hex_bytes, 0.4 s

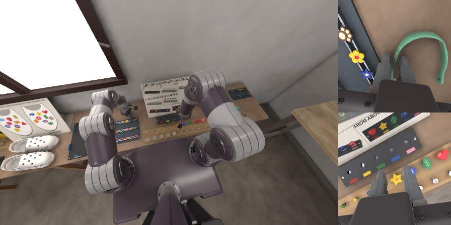R 93 723 390, 4 91 42, 100 0 -9, 30. L -340 871 455, 0 100 0, 25 0 97, 18. Base. Head -13 61. Camera 890, 0 87 48, 100 0 0

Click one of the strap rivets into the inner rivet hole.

800800800800800800AE58038096E88017FC835CF9800800800800800
